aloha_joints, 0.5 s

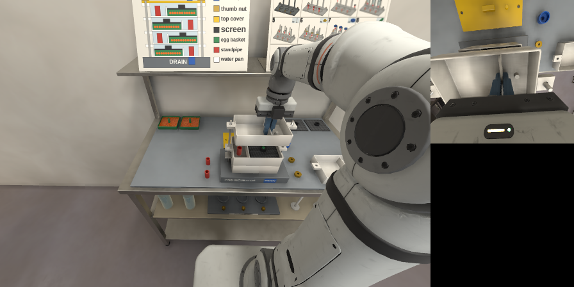R joints 3 -1 107 0 75 -4, 452 -23 220, -2 0 -100, 1 -100 0, 4. Torso joints 386. Base. Head 1 43. Camera 7 152 572, 73 2 -68, 2 -100 0
[0.058, -0.022, 1.864, -0.003, 1.314, -0.067, 0.03, 0.386, 0.000, 0.000, 0.000, 0.025, 0.752]

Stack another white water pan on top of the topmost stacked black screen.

[0.057, -0.004, 1.941, -0.001, 1.219, -0.065, 0.00, 0.386, 0.000, 0.000, 0.000, 0.025, 0.752]
